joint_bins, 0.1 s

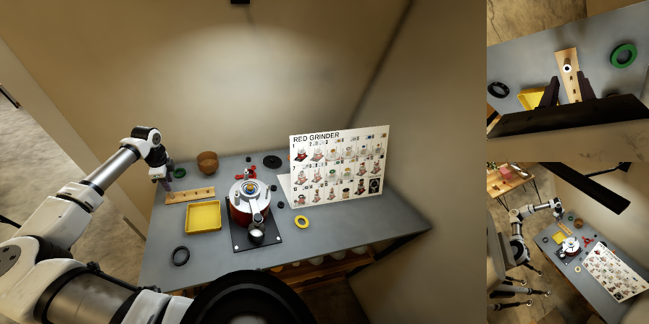R joints -85 90 89 95 90 91 65, 665 330 100, 0 0 -100, 97 26 0, 35. Torso joints 637. Base. Head 4 44. Camera 252 5 633, 72 5 -69, 6 -100 0

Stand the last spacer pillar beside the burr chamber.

127 127 129 128 129 127 129 81 128 128 128 128 128 128
